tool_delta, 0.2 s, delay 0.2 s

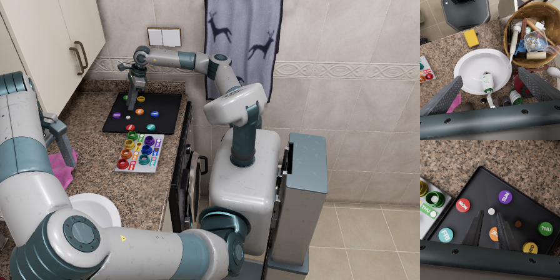R -391 957 1305, -34 93 -15, -37 1 93, 29. L -377 618 533, 0 100 0, -22 0 -98, 128. Base. Camera 1918, -1 67 74, 100 1 0

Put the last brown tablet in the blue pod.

R489584519498496502500 L500500500 B500500500
